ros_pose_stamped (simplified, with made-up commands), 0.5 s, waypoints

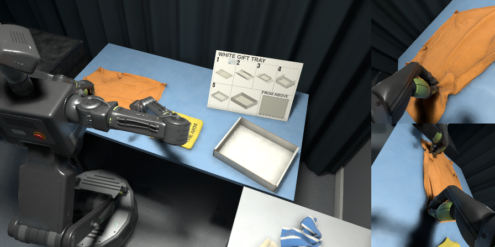R 298 -278 817, 12 -3 -99, 59 80 5, 0, tips 13 41 125, 21 50 125, 4 53 126, -12 47 122, -27 49 109. L 380 17 819, 6 -2 -100, -92 38 -6, 0, tips 15 -38 125, 22 -52 126, 5 -51 126, -13 -47 122, -28 -49 109. Base. Camera -549 -674 1892, 62 11 -78, 20 -98 1
right_pose: {position: {x: 0.2977, y: -0.2775, z: 0.8167}, orientation: {x: 0.314, y: 0.947, z: 0.005, w: 0.062}}
right_gripper: {position: 0.0000}
right_thumb: {thumb_x: 0.0131, thumb_y: 0.0407, thumb_z: 0.1247}
right_index: {index_x: 0.0215, index_y: 0.0500, index_z: 0.1255}
right_middle: {middle_x: 0.0038, middle_y: 0.0527, middle_z: 0.1261}
right_ring: {ring_x: -0.0125, ring_y: 0.0469, ring_z: 0.1218}
right_little: {little_x: -0.0272, little_y: 0.0491, little_z: 0.1092}
left_pose: {position: {x: 0.3796, y: 0.0168, z: 0.8185}, orientation: {x: -0.558, y: 0.829, z: -0.023, w: 0.019}}
left_gripper: {position: 0.0000}
left_thumb: {thumb_x: 0.0151, thumb_y: -0.0378, thumb_z: 0.1253}
left_index: {index_x: 0.0218, index_y: -0.0520, index_z: 0.1262}
left_middle: {middle_x: 0.0046, middle_y: -0.0511, middle_z: 0.1256}
left_ring: {ring_x: -0.0127, ring_y: -0.0468, ring_z: 0.1220}
left_little: {little_x: -0.0275, little_y: -0.0489, little_z: 0.1090}
base: {forward: 0.0000, left: 0.0000, turn_left: 0.000}

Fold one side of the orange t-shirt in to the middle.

right_pose: {position: {x: 0.2983, y: -0.2786, z: 0.8239}, orientation: {x: 0.321, y: 0.946, z: 0.001, w: 0.053}}
right_thumb: {thumb_x: 0.0201, thumb_y: 0.0790, thumb_z: 0.1037}
right_index: {index_x: 0.0184, index_y: 0.0297, index_z: 0.1151}
right_middle: {middle_x: 0.0049, middle_y: 0.0395, middle_z: 0.1191}
right_ring: {ring_x: -0.0124, ring_y: 0.0473, ring_z: 0.1217}
left_pose: {position: {x: 0.3804, y: 0.0161, z: 0.8257}, orientation: {x: -0.555, y: 0.832, z: -0.022, w: 0.019}}
left_thumb: {thumb_x: 0.0203, thumb_y: -0.0775, thumb_z: 0.1037}
left_index: {index_x: 0.0184, index_y: -0.0287, index_z: 0.1147}
left_middle: {middle_x: 0.0046, middle_y: -0.0402, middle_z: 0.1191}
left_ring: {ring_x: -0.0126, ring_y: -0.0467, ring_z: 0.1219}
left_little: {little_x: -0.0278, little_y: -0.0493, little_z: 0.1090}
base: {forward: 0.0000, left: 0.0002, turn_left: 0.000}
